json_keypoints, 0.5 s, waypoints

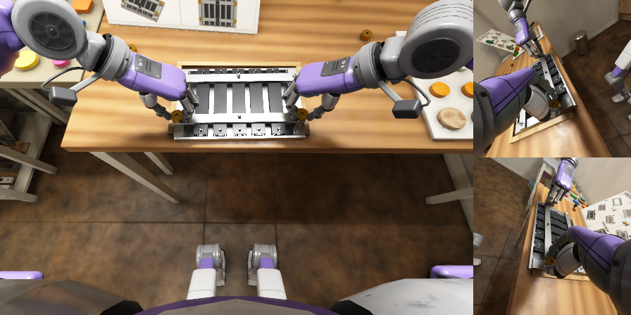R 380 -139 49, 0 0 -100, 36 93 0, 18, tips 15 31 124, 23 63 125, 6 65 126, -10 42 56. L 378 126 49, 0 0 -100, -8 100 0, 19, tips 15 -29 124, 23 -63 125, 6 -63 125, -11 -43 56. Base. Head 0 69. Camera 132 1 434, 36 0 -93, 0 -100 0
{"right": {"points": [380.9, -139.0, 169.4, 373.5, -156.6, 49.4, 387.2, -121.0, 49.4], "thumb": [14.8, 31.0, 124.2], "index": [23.4, 62.9, 125.4], "middle": [6.4, 65.3, 125.5], "ring": [-9.9, 42.3, 55.6]}, "left": {"points": [376.9, 125.6, 169.0, 375.9, 145.1, 49.0, 379.1, 106.3, 49.0], "thumb": [14.5, -29.1, 124.2], "index": [23.4, -62.9, 124.9], "middle": [6.0, -63.3, 124.9], "ring": [-10.7, -42.9, 55.7]}, "base": [0.0, 0.0, 0.000], "head": [-0.001, 1.200]}

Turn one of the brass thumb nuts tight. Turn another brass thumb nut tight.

{"right": {"points": [379.2, -138.2, 168.4, 368.3, -144.0, 48.5, 389.6, -133.9, 48.4], "thumb": [18.4, 52.2, 116.2], "index": [21.6, 51.8, 121.8], "middle": [5.4, 52.7, 119.6], "ring": [-9.9, 43.3, 55.6]}, "left": {"points": [374.2, 125.2, 168.9, 381.9, 134.9, 49.0, 366.7, 116.5, 48.9], "thumb": [17.0, -51.5, 117.0], "index": [21.7, -52.1, 121.3], "middle": [5.9, -53.3, 120.9], "ring": [-10.8, -42.9, 55.6]}, "base": [0.1, -0.1, 0.000]}
